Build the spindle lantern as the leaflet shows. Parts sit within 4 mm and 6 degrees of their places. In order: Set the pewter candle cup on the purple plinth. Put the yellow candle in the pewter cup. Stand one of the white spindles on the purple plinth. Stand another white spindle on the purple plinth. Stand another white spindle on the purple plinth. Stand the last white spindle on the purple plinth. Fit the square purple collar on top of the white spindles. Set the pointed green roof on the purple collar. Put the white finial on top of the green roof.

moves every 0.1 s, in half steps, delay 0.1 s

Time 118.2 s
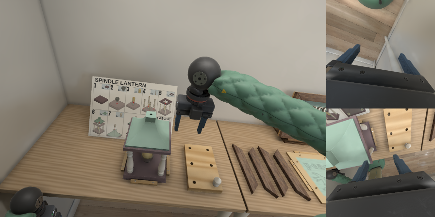C536 R536602362500600501600500497070e638568296 L403715324500600500401500487110e397704206

R590558467
R587556467
R585556468
R584562469
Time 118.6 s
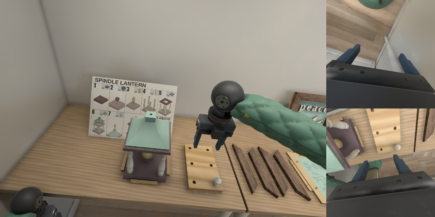C536 R554614355499600501600501497070e645570272 L403715324500600500401500487110e397704206

R578572471e510502409
R566580475e506504426
R546586482500500500500
R532596487
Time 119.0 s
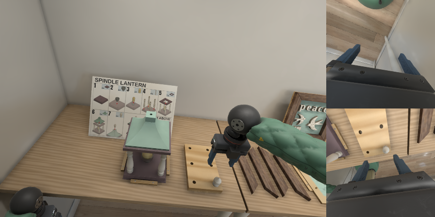C536 R569630350499600500600501497070e647570253 L403715324500600500401500487110e397704206

R520602490
R508596494
R500578497
R499554498
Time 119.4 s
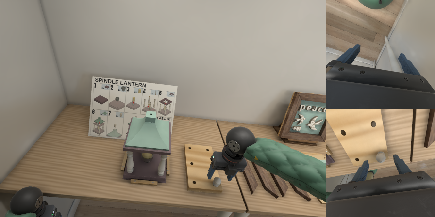C536 R573651349499600500600501497070e647569250 L403715324500600500401500487110e397703206

R498530497
hold
hold
R499496498
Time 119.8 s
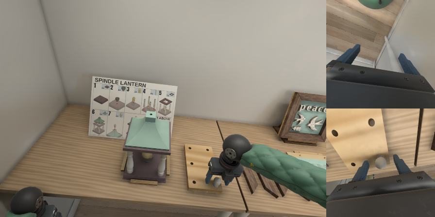C536 R573657349500600500600500497070e647569252 L403715324500600500401500488110e397703206

hold
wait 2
R499496498500500500460
R498496497500500500460
R498496497500500500460
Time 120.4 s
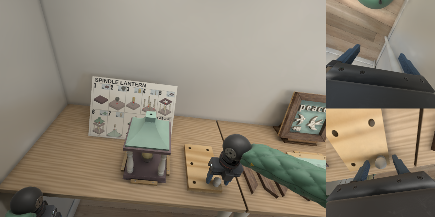C536 R573657349499600500600501497054e647569252 L403715324500600500401500487110e397703206

R499498498500500500460
R499498498500500500490
R499498498500500500490
R499486498500500500490
R499464498e501506492
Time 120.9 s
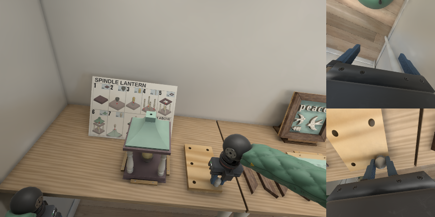C536 R573657349499600500600501497028e647569252 L403715324500600500401500487110e397703206

R493438500
R484416502
R470404507
R452402512
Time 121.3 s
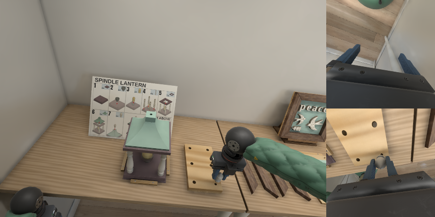C536 R572646349499600500600501497028e647569250 L403715324500600500401500487110e397704206

R438406520
R426414524
R420420526
R414424525
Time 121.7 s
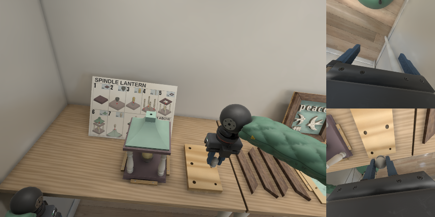C536 R561627353499600500600501497028e646570261 L403715324500600500401500487110e397704206

R413426526
R413426526
R414426525e470488608 Le502500506
R414426525e464482607
